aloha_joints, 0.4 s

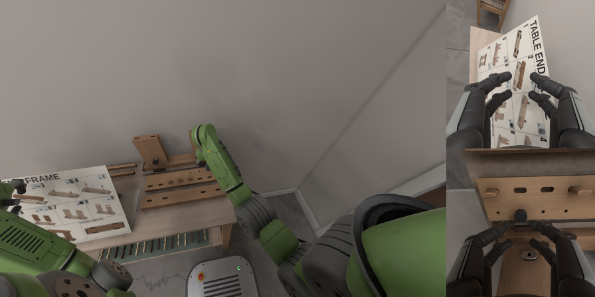R joints -24 -1 67 50 129 126 67, 564 -13 930, 26 0 -97, 0 100 0, 29, tips 19 -23 147, 18 23 146, -18 23 147, -18 -23 147. L joints 50 -27 85 89 135 128 -95, 376 551 1131, 45 54 -71, 88 -13 46, 29, tips 18 23 147, 18 -23 147, -18 -23 147, -18 22 146. Torso joints 696. Base. Camera 110 -12 1541, 65 -12 -75, -17 -98 0
[0.878, -0.473, 1.485, 1.552, 2.352, 2.226, -1.652, 0.23, 0.018, 0.023, 0.147, 0.018, -0.023, 0.147, -0.018, -0.023, 0.147, -0.018, 0.022, 0.146, -0.413, -0.025, 1.161, 0.875, 2.259, 2.205, 1.168, 0.23, 0.019, -0.023, 0.147, 0.018, 0.023, 0.146, -0.018, 0.023, 0.147, -0.018, -0.023, 0.147, 0.696, 0.000, 0.000, 0.000]

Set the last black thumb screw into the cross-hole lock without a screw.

[0.878, -0.502, 1.498, 1.546, 2.374, 2.190, -1.629, 0.24, 0.018, 0.023, 0.147, 0.018, -0.023, 0.147, -0.018, -0.022, 0.147, -0.018, 0.022, 0.146, -0.416, -0.039, 1.127, 0.877, 2.301, 2.132, 1.223, 0.23, 0.019, -0.023, 0.147, 0.018, 0.022, 0.146, -0.018, 0.023, 0.147, -0.018, -0.023, 0.147, 0.701, 0.000, 0.000, 0.000]
